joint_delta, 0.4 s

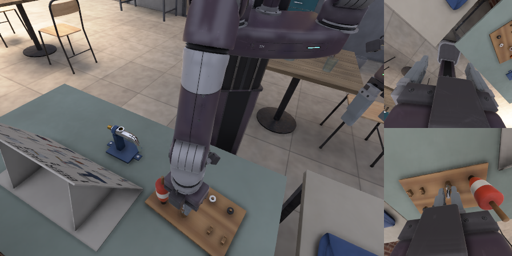R joints 21 67 24 69 1 20 21, 464 -344 69, 0 0 -100, -68 -73 0, 18. L joints -17 26 14 111 0 29 17, 406 83 309, 0 0 -100, 0 -100 0, 94. Torso joints 938. Base. Camera 689 -393 583, -70 15 -70, 14 99 7

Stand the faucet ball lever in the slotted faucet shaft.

R499504500497494499507500 B500500500
